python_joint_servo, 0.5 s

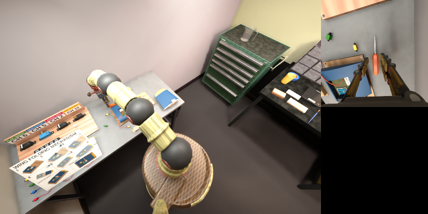R joints 8 67 16 47 1 55 107, 790 -99 63, -7 2 -100, 90 -43 -7, 40. Torso joints 419. Base. Camera 24 135 1046, 31 -42 -85, -80 -59 1
arm.servo_j([0.135, 1.168, 0.275, 0.812, 0.015, 0.953, 1.868])
arm.gripper.move(0.040)
torso.move(0.419)
base.move(0.000, 0.000, 0.000)

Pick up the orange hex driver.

arm.servo_j([0.134, 1.142, 0.324, 0.854, 0.012, 0.824, 1.869])
